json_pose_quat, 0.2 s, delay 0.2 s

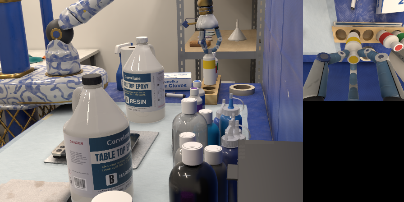R 661 142 214, 7 0 -100, 50 86 4, 22, tips 0 -19 145, 17 9 145, -17 9 145. Base. Camera 755 -1519 503, -20 94 -29, 98 19 -5
{"arm": {"position": [0.661, 0.142, 0.214], "rotation": [0.031, 0.261, 0.965, 0.011], "gripper": 0.022, "thumb": [0.000, -0.019, 0.145], "index": [0.017, 0.009, 0.145], "middle": [-0.017, 0.009, 0.145]}, "base": [0.000, 0.000, 0.000]}

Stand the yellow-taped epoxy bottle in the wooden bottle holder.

{"arm": {"position": [0.661, 0.150, 0.213], "rotation": [0.032, 0.261, 0.965, 0.013], "gripper": 0.007, "thumb": [0.000, 0.003, 0.133], "index": [-0.011, -0.006, 0.126], "middle": [0.010, -0.007, 0.126]}}
